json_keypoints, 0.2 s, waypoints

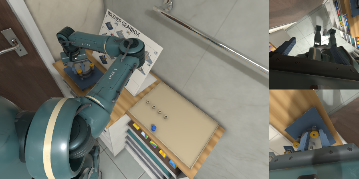R 466 -106 90, 1 0 -100, -35 94 0, 32. L 241 243 453, 0 0 -100, 0 -100 0, 110. Base. Camera -56 -344 679, 57 -7 -82, -2 -100 8
{"right": {"points": [465.1, -106.3, 210.3, 475.6, -130.3, 90.3, 457.3, -81.7, 90.3]}, "left": {"points": [240.6, 243.4, 573.4, 240.6, 178.3, 453.4, 240.5, 308.3, 453.3]}, "base": [0.0, 0.0, 0.000]}

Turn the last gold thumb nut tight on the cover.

{"right": {"points": [465.9, -105.5, 210.4, 491.5, -112.9, 90.5, 441.8, -97.9, 90.2]}, "left": {"points": [240.7, 242.8, 572.9, 240.8, 177.8, 452.9, 240.7, 307.8, 452.9]}}
